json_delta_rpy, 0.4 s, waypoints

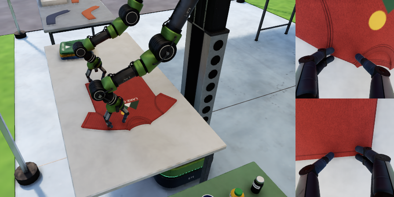R 502 -227 30, 0 0 -100, 100 0 0, 52, tips 0 -35 146, 12 34 147, -12 34 147. L 499 199 31, 0 0 -100, -100 0 0, 52, tips 0 35 146, 12 -34 146, -12 -34 146. Base. Camera 702 1105 912, -30 -72 -62, -92 38 0

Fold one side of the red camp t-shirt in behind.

{"right": {"position": {"x": -3.0, "y": -0.3, "z": -12.7}, "rotation": {"roll": 0.2, "pitch": 0.6, "yaw": 0.0}, "thumb": {"thumb_x": 0.0, "thumb_y": 0.6, "thumb_z": -0.6}, "index": {"index_x": 0.0, "index_y": -0.3, "index_z": -0.3}, "middle": {"middle_x": 0.0, "middle_y": -0.3, "middle_z": -0.3}}, "left": {"position": {"x": -0.7, "y": -4.6, "z": -12.8}, "thumb": {"thumb_x": 0.0, "thumb_y": -0.2, "thumb_z": 0.0}, "index": {"index_x": 0.0, "index_y": 0.1, "index_z": 0.1}, "middle": {"middle_x": 0.0, "middle_y": 0.1, "middle_z": 0.1}}, "base": {"forward": -0.1, "left": 0.1, "turn_left": 0.0}}
